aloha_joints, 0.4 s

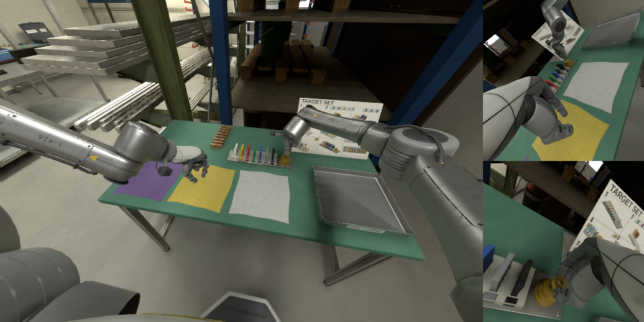R joints 79 32 -81 58 -126 59 -110, 808 -108 85, 3 0 -100, 96 -26 3, 20, tips 15 29 134, 26 65 135, 7 65 135, -11 47 60. L joints 116 84 -147 144 18 -28 87, 471 227 201, 0 -1 -100, -83 56 0, 7, tips 16 -34 134, 17 -68 135, 7 -47 80, -11 -43 71. Torso joints 732. Base. Head 10 44. Camera 137 16 634, 70 13 -70, 18 -98 0
[2.032, 1.469, -2.560, 2.521, 0.313, -0.488, 1.511, 0.07, 0.016, -0.034, 0.134, 0.017, -0.068, 0.135, 0.007, -0.047, 0.080, -0.011, -0.043, 0.071, 1.384, 0.557, -1.418, 1.008, -2.200, 1.035, -1.915, 0.19, 0.015, 0.029, 0.134, 0.026, 0.065, 0.135, 0.007, 0.065, 0.135, -0.011, 0.047, 0.060, 0.732, 0.000, 0.000, 0.000, 0.176, 0.768]

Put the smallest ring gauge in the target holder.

[2.031, 1.469, -2.560, 2.521, 0.313, -0.488, 1.511, 0.06, 0.016, -0.034, 0.134, 0.017, -0.068, 0.135, 0.007, -0.046, 0.079, -0.011, -0.043, 0.071, 1.376, 0.549, -1.420, 0.996, -2.204, 1.026, -1.915, 0.05, 0.015, 0.045, 0.130, 0.024, 0.056, 0.132, 0.007, 0.059, 0.132, -0.011, 0.046, 0.060, 0.732, 0.000, 0.000, 0.000, 0.176, 0.771]
